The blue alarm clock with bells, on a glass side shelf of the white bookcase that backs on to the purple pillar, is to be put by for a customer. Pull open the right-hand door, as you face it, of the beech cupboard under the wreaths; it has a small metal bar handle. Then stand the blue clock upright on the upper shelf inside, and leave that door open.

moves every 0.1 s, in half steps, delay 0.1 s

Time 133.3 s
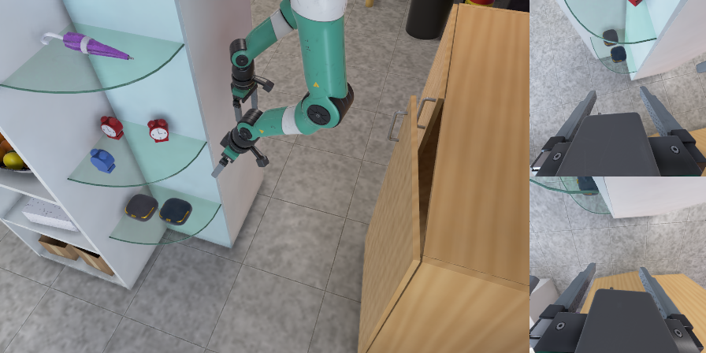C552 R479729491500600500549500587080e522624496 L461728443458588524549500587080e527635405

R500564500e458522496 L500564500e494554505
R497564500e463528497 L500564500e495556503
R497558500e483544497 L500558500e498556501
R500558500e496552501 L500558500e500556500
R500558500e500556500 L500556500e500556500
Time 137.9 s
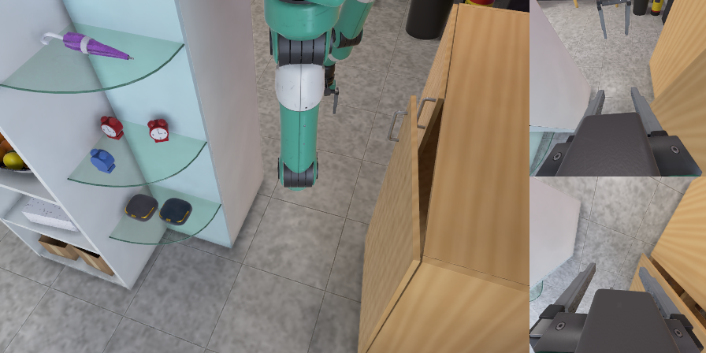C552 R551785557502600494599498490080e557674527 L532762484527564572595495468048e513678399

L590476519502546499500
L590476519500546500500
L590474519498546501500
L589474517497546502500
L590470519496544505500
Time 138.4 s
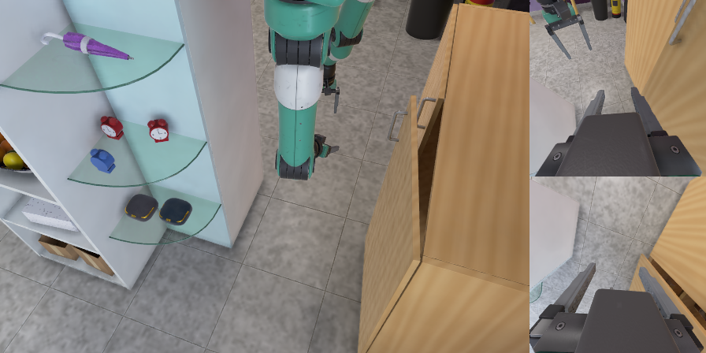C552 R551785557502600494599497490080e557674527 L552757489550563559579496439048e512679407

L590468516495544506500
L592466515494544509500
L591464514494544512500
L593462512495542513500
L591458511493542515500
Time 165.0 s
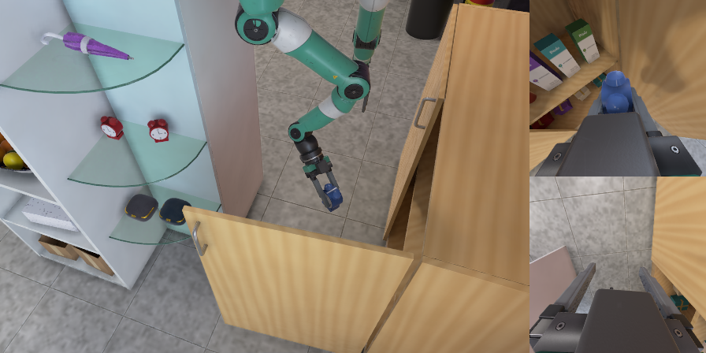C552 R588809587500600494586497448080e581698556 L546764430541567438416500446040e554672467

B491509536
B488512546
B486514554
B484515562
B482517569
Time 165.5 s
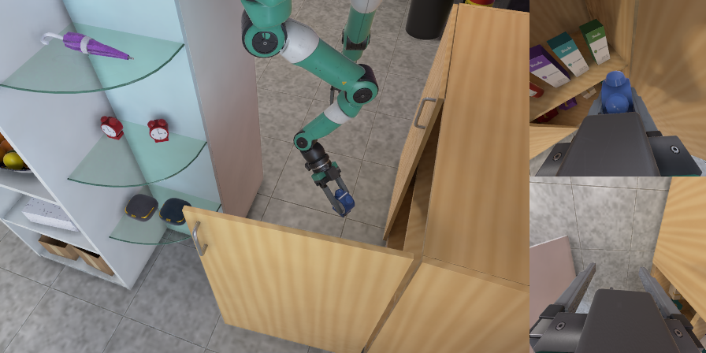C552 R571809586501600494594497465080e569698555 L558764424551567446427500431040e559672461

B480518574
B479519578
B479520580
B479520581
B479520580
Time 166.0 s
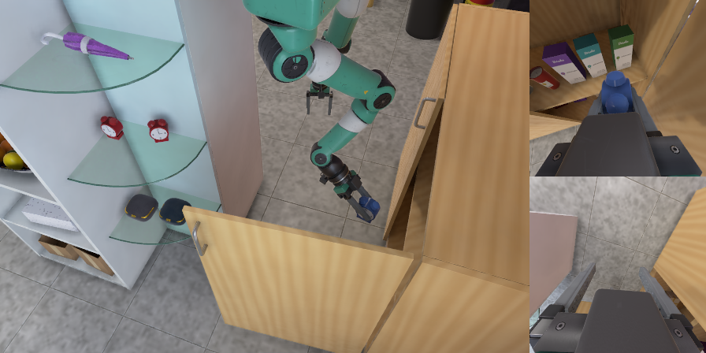C552 R547809579503600494599497490080e554698550 L576764419563567461447500415040e566672456

B479519578
B480518574
B482517569
B484515562
B486513555
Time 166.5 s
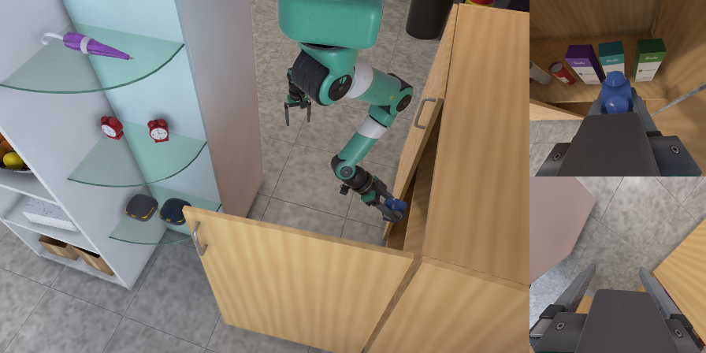C552 R522810564504600495598497519080e537698537 L597764420572567481474500403040e578672452

B488511546
B491509536
B493507526
B496504515
hold
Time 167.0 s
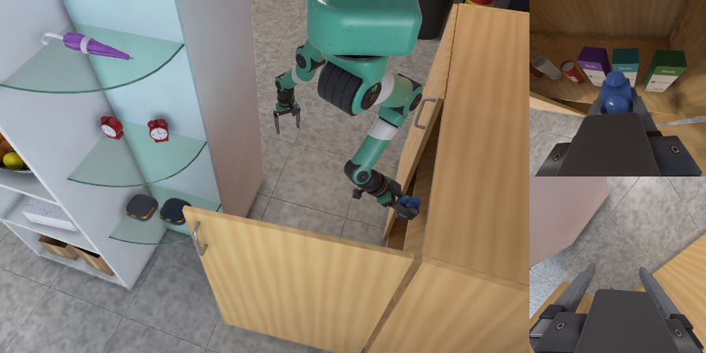C552 R514810556505600496595497531080e532698531 L606764422574567490487500401040e583672452

hold
hold
hold
hold
R500504500e500506500 L500504500
R500516500e500516500 L500516500e500516500
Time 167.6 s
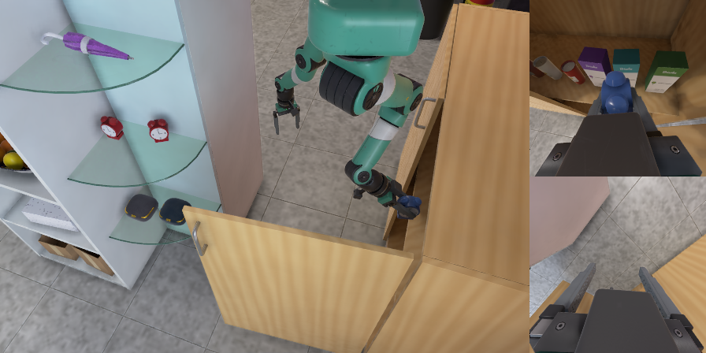C552 R514810556504600495595497531080e532698531 L605764422574567490486500401040e583672452

R500530500e500530500 L500530500e500530500
R500546500e494538509 L500544500e498544500
R500560500e470528541 L500558500e498554498
R500566500e470530541 L500564500e495560497
R498564502e479540527 L500562500e498560498
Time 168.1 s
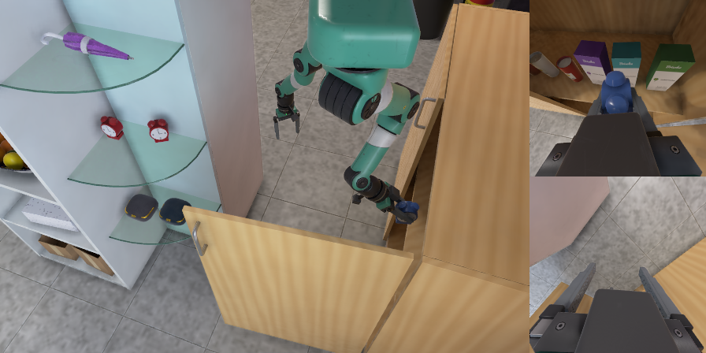C552 R514819556504600496595497531080e528704535 L606774422574567490487500401040e582682451

R500562500e493552507 L500560500e498558498
R500558500e500556500 L500556500e500556500
R500560500e500556500 L500558500e500558500
R498558502e502558498 L500556500e500556500
R500558500e502558498 L500556500e500556500
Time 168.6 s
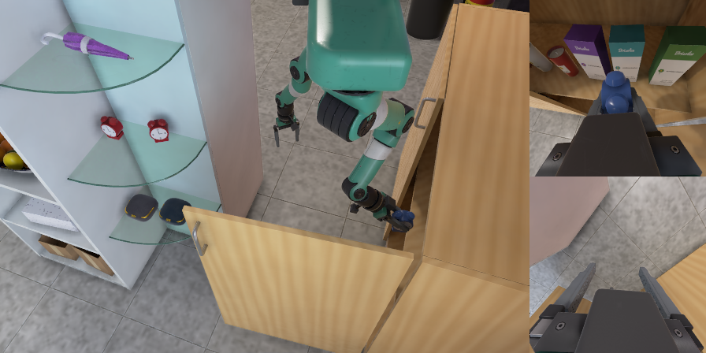C552 R514831556504600496595497531080e528713536 L605785422574567490487500401040e582692451

R500560500e500558500 L500558500e500558500
R500560500e500556500 L500558500e500558500
R498558502e500556500 L500556500e500556500
R498554502e508564490 L500552500e502554502
R500546500e530578459 L500544500e503548504
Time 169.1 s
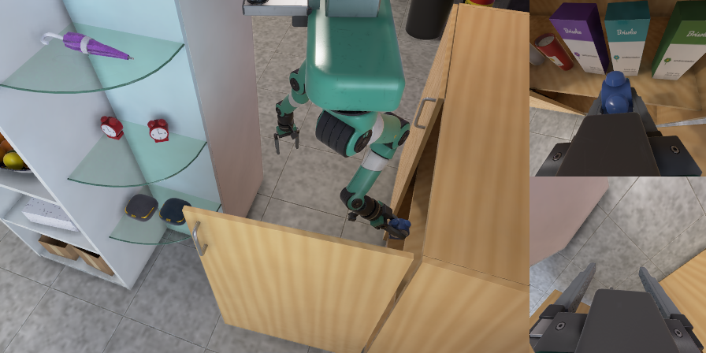C552 R514844556504600496595497531080e528728536 L606799422574567490486500401040e582707451

R500534500e532566457 L500532500e503536504
R502518498e521540471
Re506512491
hold
hold
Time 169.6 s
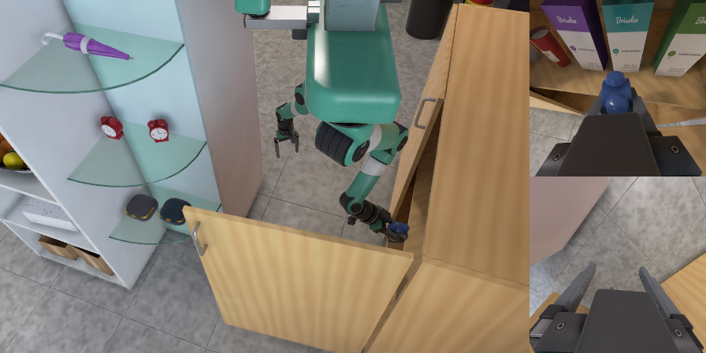C552 R514848556504600496595497531080e532737531 L606803422574567490487500401040e583711452

hold
L509510506500502500500
L521518514500504500500
L544532528500508500500
L563542538500512500500
L584550544500516500500
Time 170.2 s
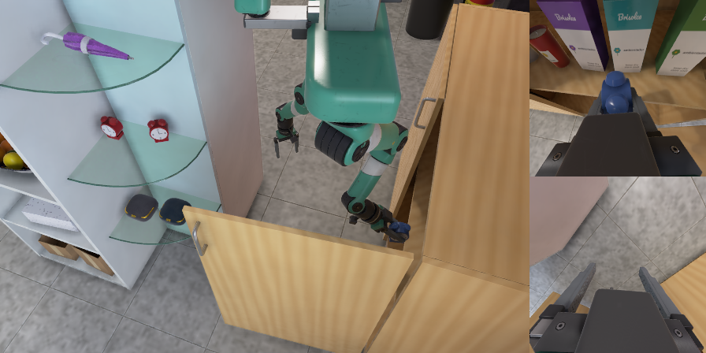C552 R514849556504600495595497531080e532737531 L609805424574567489484500401040e583711452

L596554542500516502500
L599550523500512502500
L593544504500508502500
L571538490
L551534488500502500500
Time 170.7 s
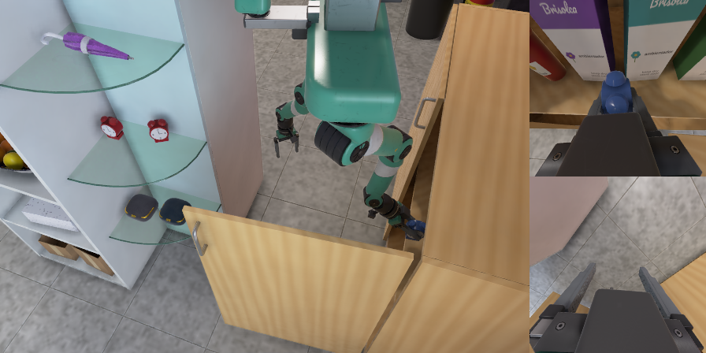C552 R514849556505600495595497531080e532737531 L630817430572567480474500403040e586716443

L531534490
L519532492
L509522496
hold
hold
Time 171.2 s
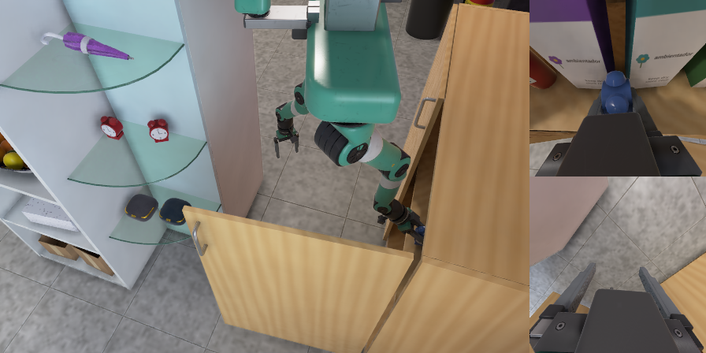C552 R514849556504600495595497531080e532737531 L636823428572567480474500404040e582722436

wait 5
L500500502
hold
hold
hold
hold
L500504500
L500508500
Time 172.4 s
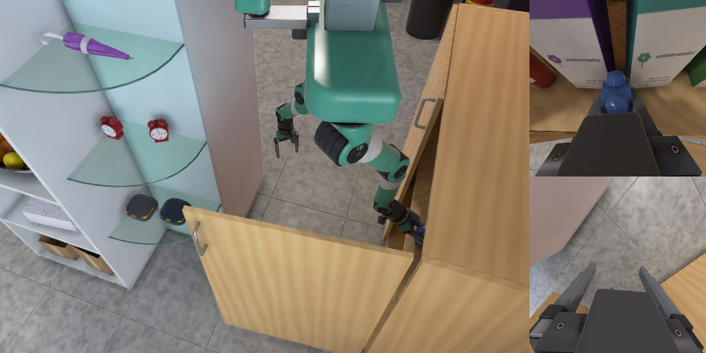C552 R514849556504600495595497531080e532737531 L636824429572567480474500404040e582722436

L500512500
L498512500
L498514500
L500514500
L500514500
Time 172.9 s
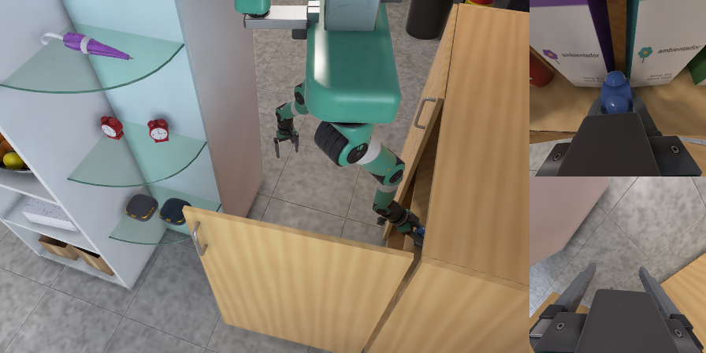C552 R514849556504600495595497531080e532737531 L635826429572567480474500404040e579725435

L500500500
hold
hold
hold
hold
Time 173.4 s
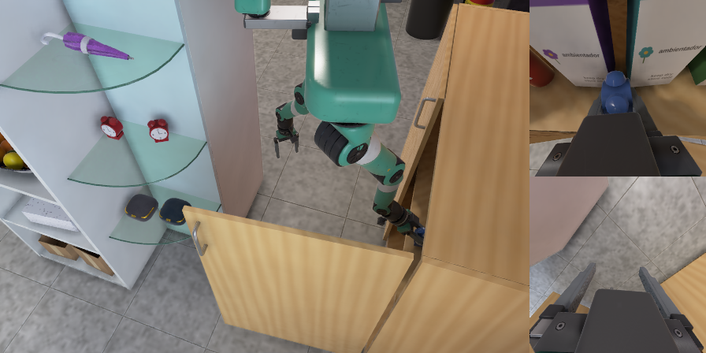C552 R514849556504600495595497531080e532737531 L636826429572567480474500404039e580725435

hold
L500500498500500500521
hold
hold
L500500500
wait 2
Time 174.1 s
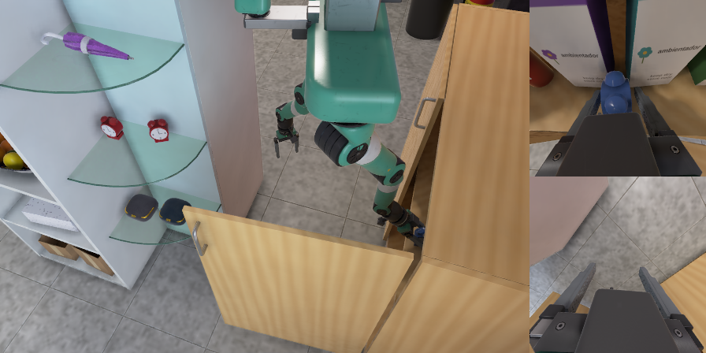C552 R514849556504600495595497531080e532737531 L636826429572567480474500404060e580725435

L492498502
L481494506
L460490512
L437484519
L413482526500500500520
L398478531
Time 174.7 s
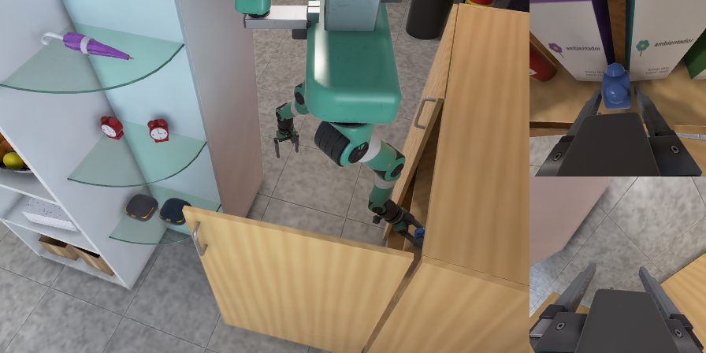C552 R514849556504600495595497531080e532737531 L630824430572567480474500404060e580722440

L392480532
L396482531
L408486527
L429490521
L452494516
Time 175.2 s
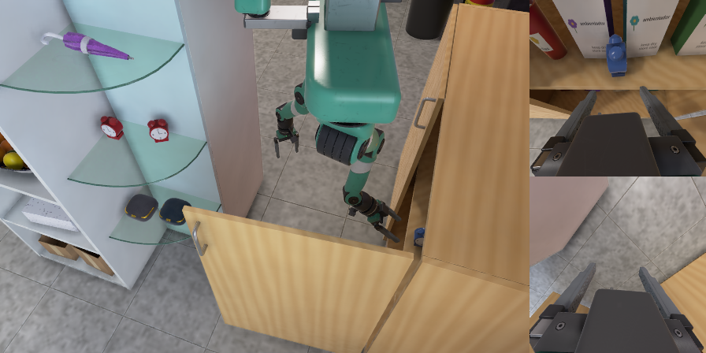C552 R514849556504600495595497531080e532737531 L607820437572567481474500403080e564718458

L475498507
hold
L498500500
hold
hold
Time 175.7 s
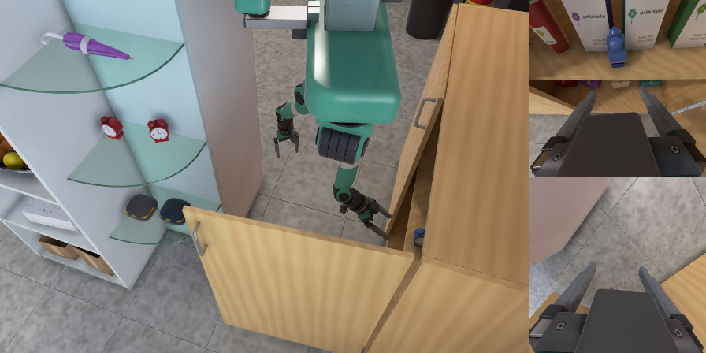C552 R514849556504600495595497531080e532737531 L602819439572567480474500404080e560718460

hold
hold
hold
hold
hold
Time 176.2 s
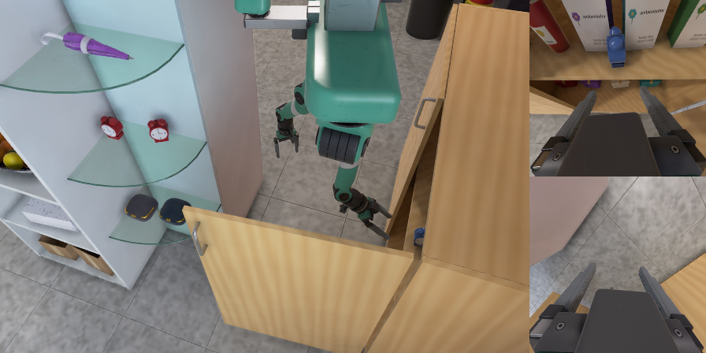C552 R514849556504600495595497531080e532737531 L602819439572567480474500404080e560718460

hold
hold
hold
hold
hold
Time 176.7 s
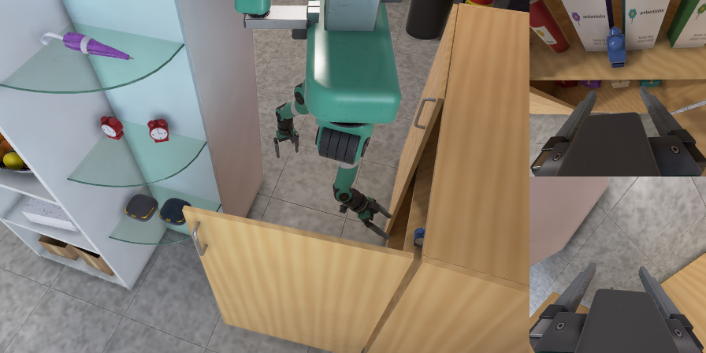C552 R514849556504600495595497531080e532737531 L602819439572567480474500404080e560718460

done
